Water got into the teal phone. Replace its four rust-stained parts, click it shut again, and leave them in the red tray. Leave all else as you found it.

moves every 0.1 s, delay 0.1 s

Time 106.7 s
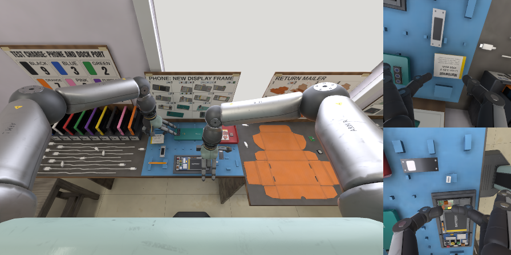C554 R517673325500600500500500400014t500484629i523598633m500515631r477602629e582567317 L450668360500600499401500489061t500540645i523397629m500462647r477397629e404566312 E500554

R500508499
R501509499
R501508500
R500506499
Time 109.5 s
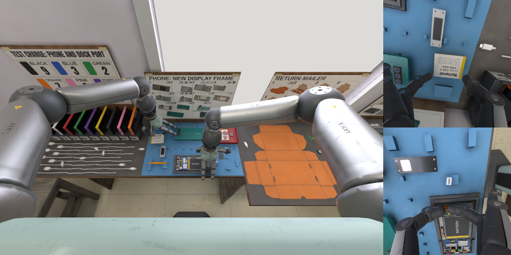C554 R517677325500600500500500400003t500488629i523588641m500508631r477590639e582570317 L450668360500600499401500489061t500540645i523397629m500462647r477397629e404566312 E500554

Ri500504497r500498501
Rm500495497r500496502
Rr500496502
Rr500496502
R500496499i500503498r500495502
R500488499t500504498r500496502
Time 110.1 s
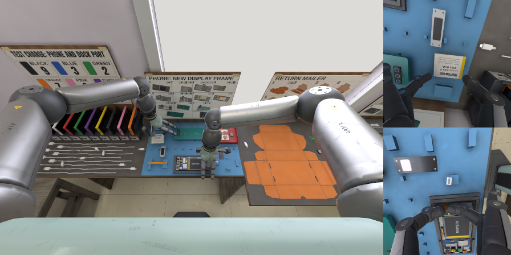C554 R517677325500600500500500400003t500488629i523588641m500508631r477585641e582569317 L450668360500600499401500489061t500540645i523397629m500462647r477397629e404566312 E500554

R504483503r500496502
R511482512499500500500
R519485523i500502499m500494497r500498501e509484500
R525493531498500500500r500498501
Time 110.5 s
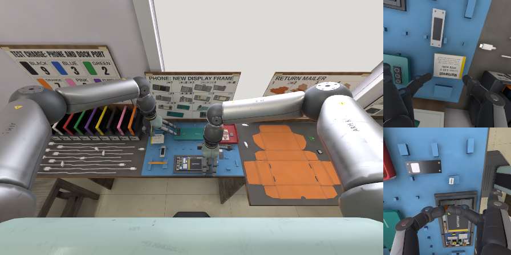C554 R521671329500600499500499400003t500488629i523588641m500509631r477581643e585564317 L450668360500600499401500489061t500540645i523397629m500462647r477397629e404566312 E500554

R528498536498499500500i500501499r500498501
R530499538498500500500
R530498538498500500500
R530499538i500497502r500498501
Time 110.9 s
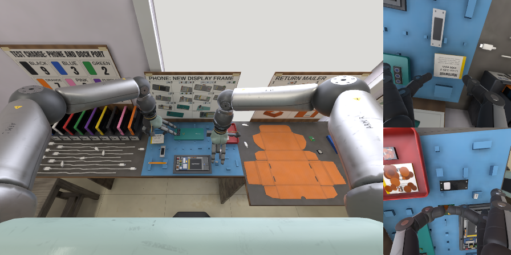C554 R533670345500600495500495400003t500488629i523589640m500508631r477579644e588561316 L450668360500600499401500489061t500540645i523397629m500462647r477397629e404566312 E500554

R529499536499500499500
R525499531499500499500
R519499525499500500500
R514501517
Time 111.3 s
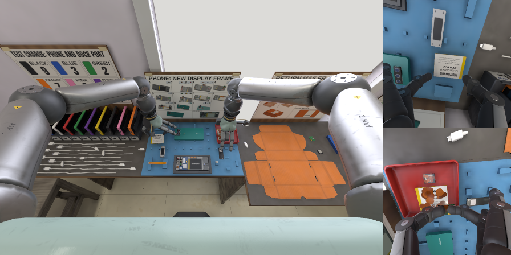C554 R544670360500600493501493400003t500488629i523586642m500508631r477578645e586560317 L450668360500600499401500489061t500540645i523397629m500462647r477397629e404566312 E500554

R509502509
hold
hold
R499499499
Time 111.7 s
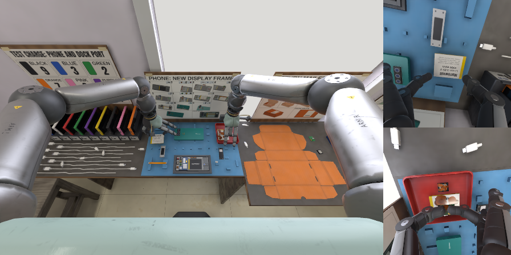C554 R548671364500600493501493400003t500488629i523586642m500508631r477578645e585561317 L450668360500600499401500489061t500540645i523397629m500462647r477397629e404566312 E500554

hold
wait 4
R500499498
hold
hold
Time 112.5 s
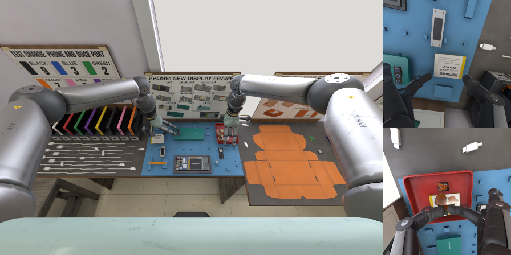C554 R547671364500600493500493400003t500488629i523586642m500508631r477578645e585561317 L450668360500600499401500489061t500540645i523397629m500462647r477397629e404566312 E500554

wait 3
R500505499
R500510499
R501512499
R501511499
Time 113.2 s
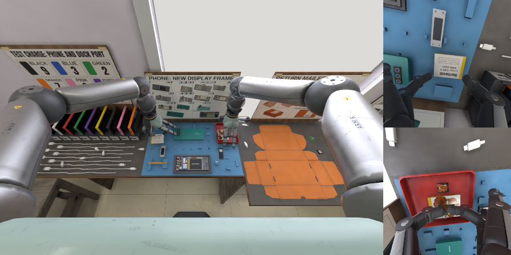C554 R547674364500600493500493400003t500488629i523586642m500508631r477578645e584563317 L450668360500600499401500489061t500540645i523397629m500462647r477397629e404566312 E500554

R500508499
R500506499
hold
hold
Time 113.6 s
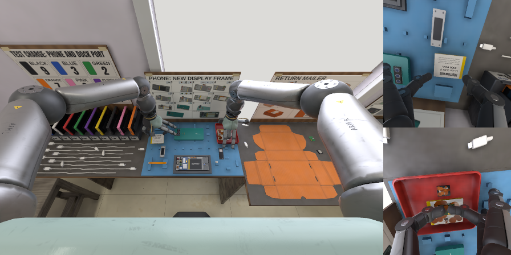C554 R547678364500600493500493400003t500488629i523586642m500508631r477578645e583565317 L450668360500600499401500489061t500540645i523397629m500462647r477397629e404566312 E500554

R501499499500500500500
hold
Rt500503498m500496498
Rt500501499m500498499
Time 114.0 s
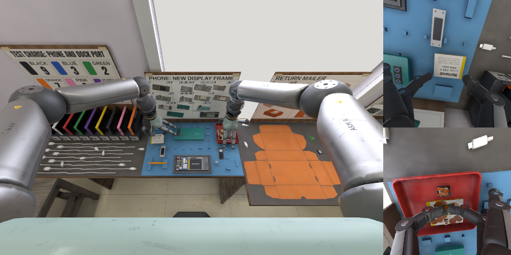C554 R548678364500600492500492400003t500488629i523586642m500508631r477578645e583565317 L450668360500600499401500489061t500540645i523397629m500462647r477397629e404566312 E500554

R500500499t500499500m500501500
hold
R500499498t500498500m500502500
Rm500502500
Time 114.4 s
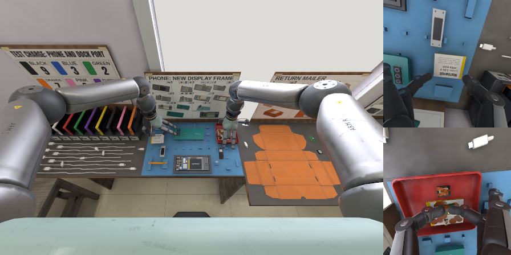C554 R547678364500600492500492400005t500487629i523586642m500509631r477578645e582565317 L450668360500600499401500489061t500540645i523397629m500462647r477397629e404566312 E500554

R500498499t500496500m500504500
R500498499m500504500
R500497499
Rt500499500i500506496m500502500r500508496
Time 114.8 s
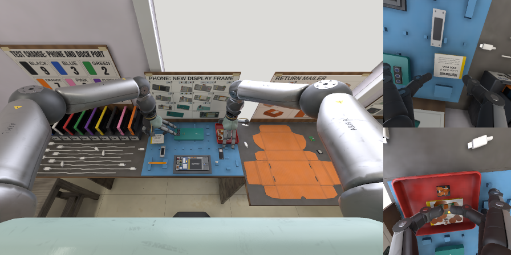C554 R547677364500600492500492400012t500484629i523586642m500513631r477578645e583565317 L450668360500600499401500489061t500540645i523397629m500462647r477397629e404566312 E500554

Ri500509494r500514492
Rm500501500r500514492
Ri500508494r500513491
R501498498r500511492 L500498498
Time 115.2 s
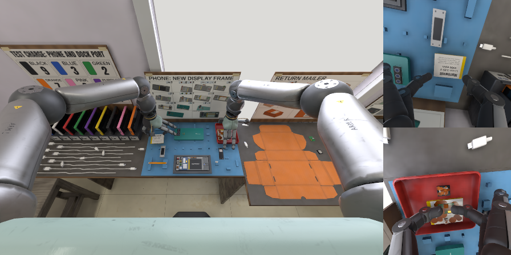C554 R547677364500600492500492400013t500483629i523595636m500514631r477592637e583565317 L450668360500600499401500489061t500540645i523397629m500462647r477397629e404566312 E500554

R503492497i500504496r500509494 L500492497
R508485496i500504497 L500487493
R521485491501501500500r500504497 L500488482
R534490485501502500500 L500492470
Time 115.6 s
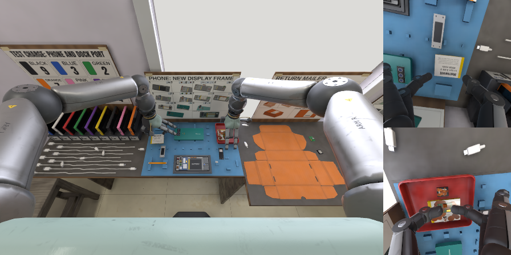C554 R552673362501600493500493400014t500483629i523597634m500514631r477601631e589562315 L450665356500600499401500489061t500540645i523397629m500462647r477397629e401565310 E500554

R544492482501502500500i500504497e538489484 L500494461e481498489
R548493481501502501500i500504496r500501499 L501495457e481497489
R549493480501502501500i500504496 L500497460e485492492
R549493480501502500500 L499498466499499499500e490491495
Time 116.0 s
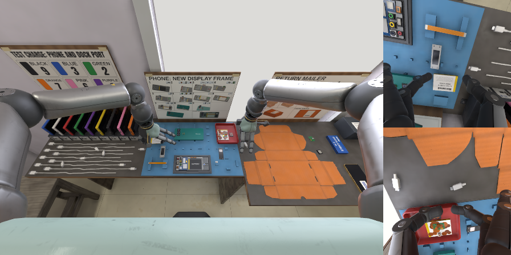C554 R572670355500600495497495400014t500483629i523600631m500514631r477602629e607557307 L450663339500600500401500489061t500540645i523397629m500462647r477397629e392563306 E500554

R551493480 L499498474
R549493480501502500500 L500498482
R549493480502502500500 L500499489
R549493481502502500500
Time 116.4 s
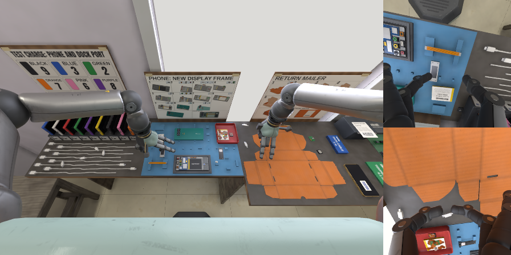C554 R594667347500600497494497400014t500483629i523602629m500514631r477603629e623554293 L450662331501600499401501488061t500540645i523397629m500462647r477397629e388562304 E500554

R549493481501502500500
R549493480501502500500
R545493481501502499500e517494475
R539494484501502499500
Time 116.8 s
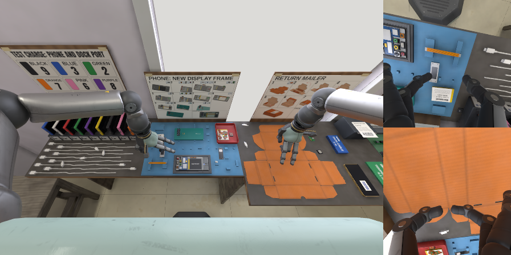C554 R615664339500600499491499400014t500483629i523602629m500514631r477603629e633552279 L450662331501600499401501488061t500540645i523397629m500462647r477397629e388562304 E500554

R528495489
R520497491
R510497495
R502498498
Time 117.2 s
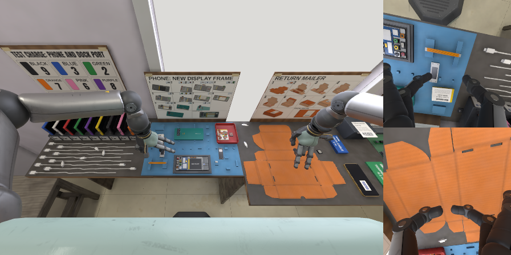C554 R625663336500600500490499400014t500483629i523602629m500514631r477603629e636552274 L450662331501600499401501488061t500540645i523397629m500462647r477397629e388562304 E500554

hold
hold
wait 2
R498498500 L498500499
hold
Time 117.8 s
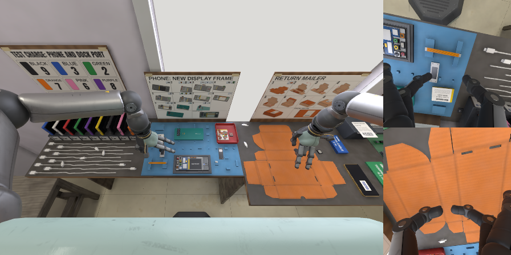C554 R625663336500600499490499400014t500483629i523602629m500514631r477603629e636552274 L450662331501600499401501488061t500540645i523397629m500462647r477397629e388562304 E500554

hold
R499499499
hold
B500499500
B500492500
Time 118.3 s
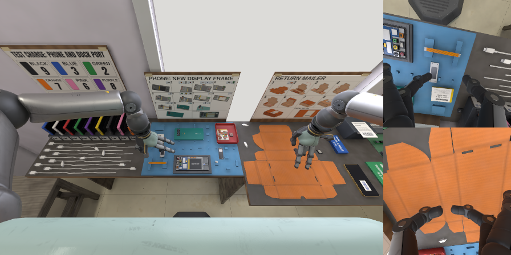C554 R625663336500600499490499400014t500483629i523602629m500514631r477603629e636552274 L450663331501600499401501488061t500540645i523397629m500462647r477397629e388562304 E500554

B500481500
B500467500
B501456500
B501447500
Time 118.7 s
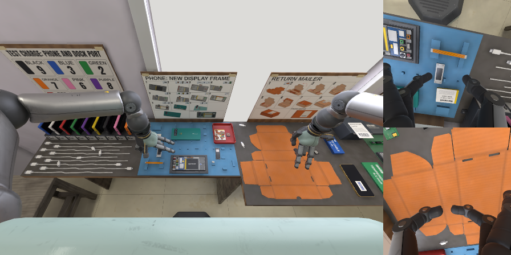C554 R626662336501600499490500400014t500483629i523602629m500514631r477603629e641552274 L451663331502600499401501488061t500540645i523397629m500462647r477397629e393562304 E500554

B501444500
B500444500
B501447500
B501456500
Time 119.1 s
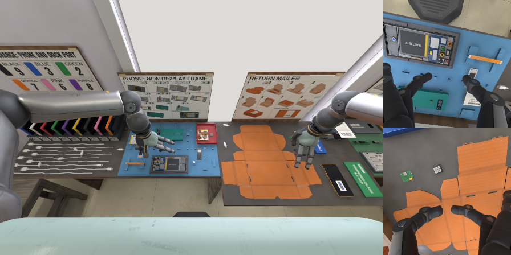C554 R624663336500600499490499400014t500483629i523602629m500514631r477603629e637552274 L449662331501600499401500488061t500540645i523397629m500462647r477397629e390562304 E500554

B500466500
B500478500
hold
hold
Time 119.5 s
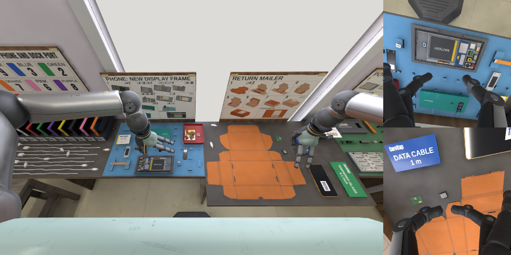C554 R623663336500600499490499400014t500483629i523602629m500514631r477603629e634552274 L448662331500600499401500488061t500540645i523397629m500462647r477397629e386562304 E500554

hold
hold
hold
hold
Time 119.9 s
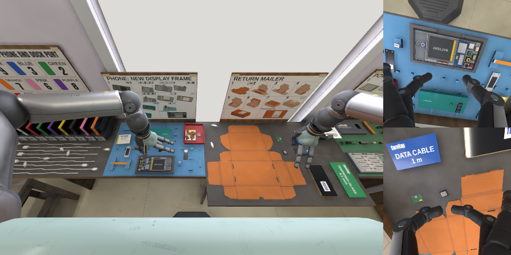C554 R625662336500600499490500400014t500483629i523602629m500514631r477603629e637552274 L450663331501600499401501488061t500540645i523397629m500462647r477397629e389562304 E500554

hold
hold
hold
R498502508
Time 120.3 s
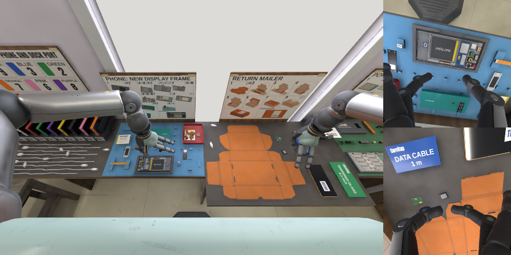C554 R625663336500600499490499400014t500483629i523602629m500514631r477603629e635552274 L449662331501600499401501488061t500540645i523397629m500462647r477397629e388562304 E500554

R499506517499500500500
R500511528497500500500
R500513536497500500500
R498515539497500500500
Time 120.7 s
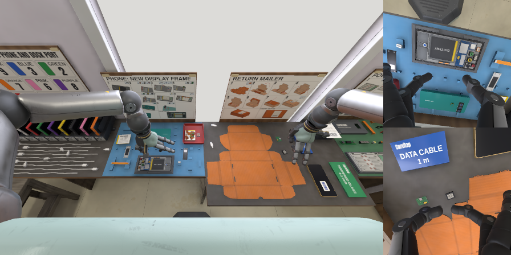C554 R625667345500600496490496401014t500483629i523602629m500515631r477603629e627555288 L450662331501600499401501488061t500540645i523397629m500462647r477397629e388562304 E500554

R498515537497501500500
R498514525
R499512513500500500500
R501507503
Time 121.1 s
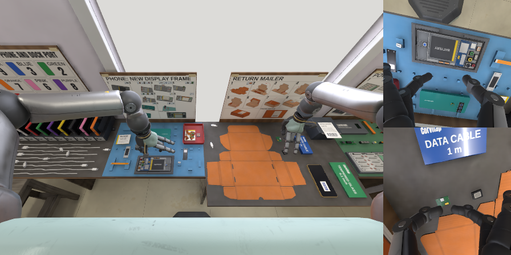C554 R624674358499600492490492401014t500483629i523602629m500514631r477603629e613562301 L450663331501600499401501488061t500540645i523397629m500462647r477397629e388562303 E500554

hold
R500499498
hold
hold
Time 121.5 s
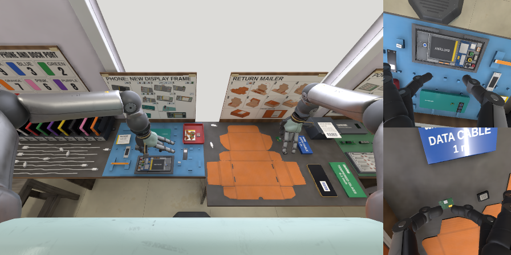C554 R624675359499600493490493401014t500483629i523602629m500514631r477603629e613563302 L450662331501600499401501488061t500540645i523397629m500462647r477397629e388562304 E500554

R500504499499498499500
R501509498499496499500
R501510498500496500500
R501507499500497500500
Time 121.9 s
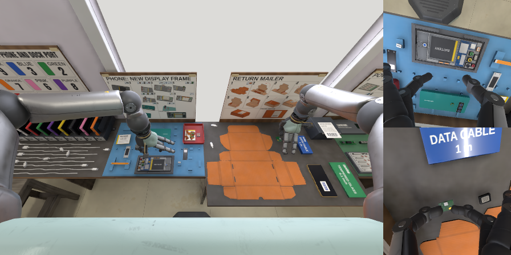C554 R625678359500600492493492401014t500483629i523602629m500514631r477603629e610566303 L450663331501600499401501488061t500540645i523397629m500462647r477397629e388562304 E500554

R500504498500498500500
hold
hold
hold
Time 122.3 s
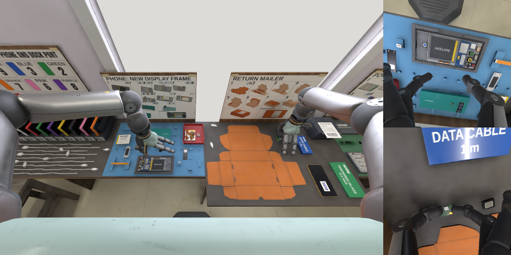C554 R625680359500600492496492400014t500483629i523602629m500514631r477603629e610567303 L450662331501600499401501488061t500540645i523397629m500462647r477397629e388562304 E500554

R499499499
R499501499
R499502498
R499502498
R500502498
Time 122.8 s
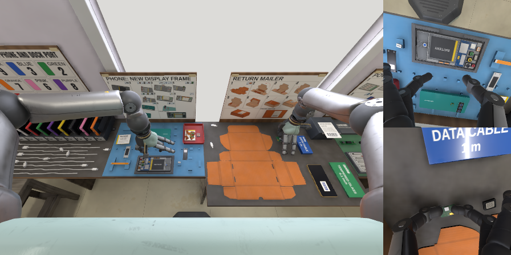C554 R625681359500600492496492400013t500483629i523602629m500514631r477603629e609567303 L450663331501600499401501488061t500540645i523397629m500462647r477397629e388562304 E500554

R499498498
Rt500500501
hold
hold
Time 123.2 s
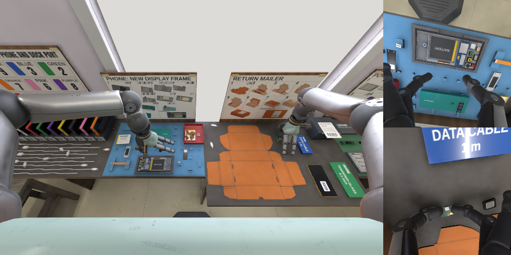C554 R625681359500600492496492400013t500484629i523602629m500514631r477603629e609567303 L450663331501600499401501488061t500540645i523397629m500462647r477397629e388562304 E500554

hold
hold
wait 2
R500499497501501500500
hold
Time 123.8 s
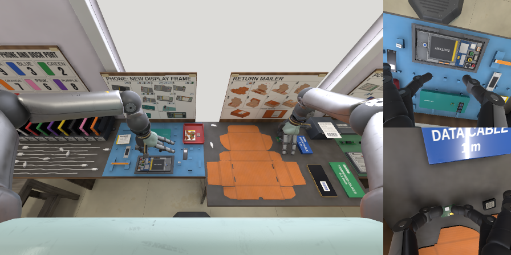C554 R625681359500600492496492400013t500484629i523602629m500514631r477603629e610567303 L450662331501600499401501488061t500540645i523397629m500462647r477397629e388562304 E500554

hold
hold
hold
hold
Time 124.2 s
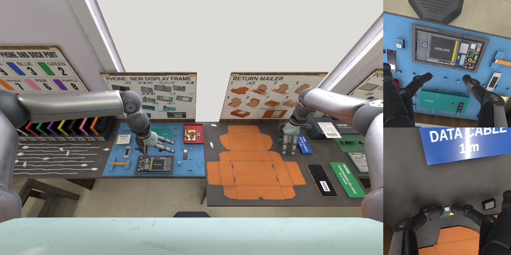C554 R625681359500600493495492400013t500484629i523602629m500514631r477603629e610567303 L450662331501600499401501488061t500540645i523397629m500462647r477397629e388562304 E500554

Rt500502500m500497500
Rt500505500m500495500
Rm500495500
Rt500504500m500495500
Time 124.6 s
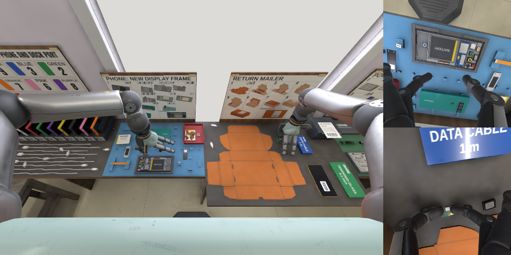C554 R625681359500600492495492400008t500486629i523602629m500512631r477603629e610567302 L450662331501600499401501488061t500540645i523397629m500462647r477397629e388562304 E500554

Rt500504500m500495500
Rt500501500m500499500
Rt500500499i500499501m500497498r500499501
Rt500502497i500496504m500493495r500495504
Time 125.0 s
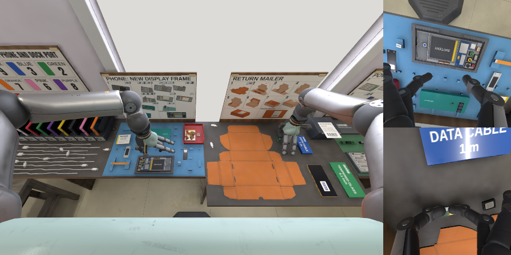C554 R625681359500600492495492400003t500488629i523602629m500510632r477603629e610567303 L450662331501600499401501488061t500540645i523397629m500462647r477397629e388562304 E500554

Ri500494505r500494505
Rt500504498i500494505r500494505
Ri500494505m500494497r500494505
R499498498i500494505r500494505
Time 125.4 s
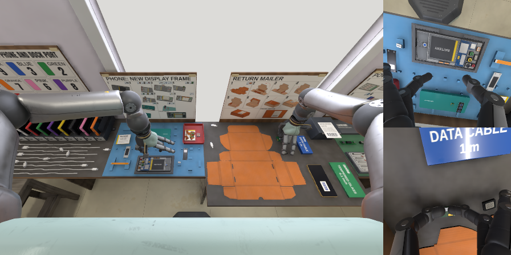C554 R625681359500600492495492400003t500488629i523597634m500509630r477597634e610567302 L450663331501600499401501488061t500540645i523397629m500462647r477397629e388562304 E500554

Ri500493505r500493505
hold
hold
R499490499i500495503r500496502
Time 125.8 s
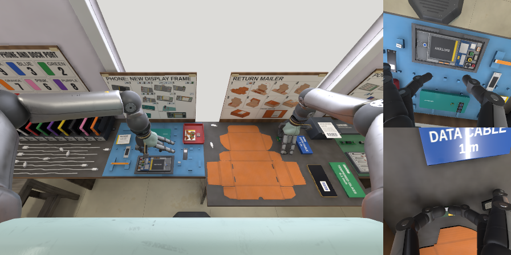C554 R625681359500600492495492400003t500488629i523590639m500509631r477590639e611567302 L450662331501600499401501488061t500540645i523397629m500462647r477397629e388562304 E500554

R497480498i500494503r500495503
R489472495501500500500
R479472491i500496502r500495503
R465480487i500495502
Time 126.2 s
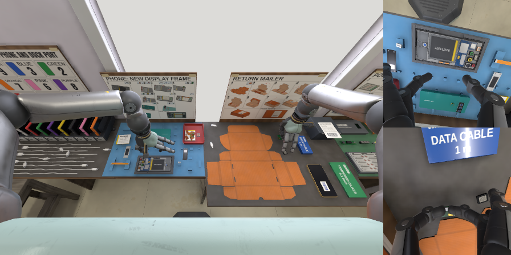C554 R622672358500600493495493400003t500488629i523584642m500509631r477585642e617559298 L450663331501600499401501488061t500540645i523397629m500462647r477397629e388562304 E500554

R453490484501499500500
R448495483i500496502
R447496483
R448496483500499500500
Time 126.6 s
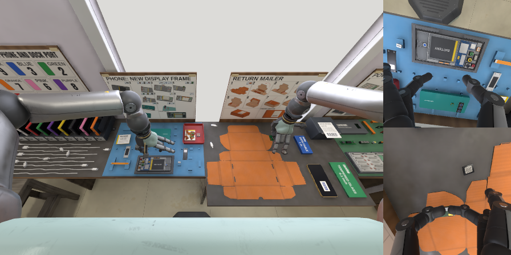C554 R603668352500600495496495400003t500488629i523579644m500509631r477582644e621556295 L450662331501600499401501488061t500540645i523397629m500462647r477397629e388562304 E500554

R447496482501499500500e494499507
R448496482e492498508
R448496482e487501513
R448496483500499500500e484502515
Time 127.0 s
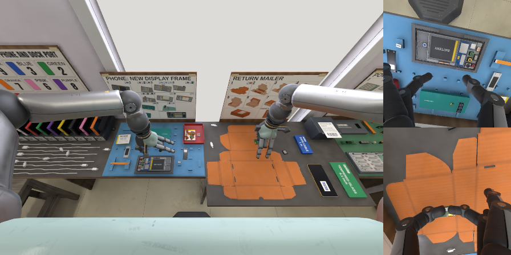C554 R580666344500600496497496400003t500488629i523579645m500509631r477582644e618555298 L450662331501600499401501488061t500540645i523397629m500462647r477397629e388561304 E500554

R449496483501499500500
R449496483501499500500
R449496483501499501500
R448496483
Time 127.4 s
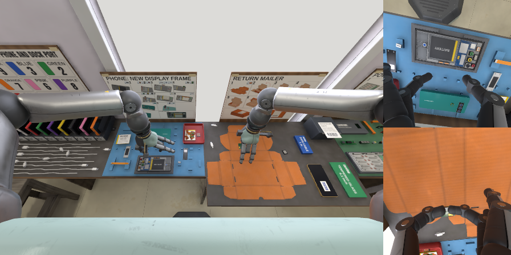C554 R557665337501600498498498400003t500488629i523579645m500509631r477582644e610557305 L450662331501600499401501488061t500540645i523397629m500462647r477397629e388562304 E500554

R448496483501499500500
R450497483e465504521
R450496483e463502520
R453496484501499500500
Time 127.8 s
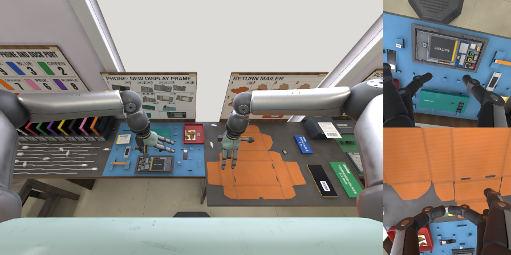C554 R535664330500600499499499400003t500488629i523579645m500509631r477582644e596559313 L450663331501600499401501488061t500540645i523397629m500462647r477397629e388562304 E500554

R459497486
R469498489
R479498492
R491498496
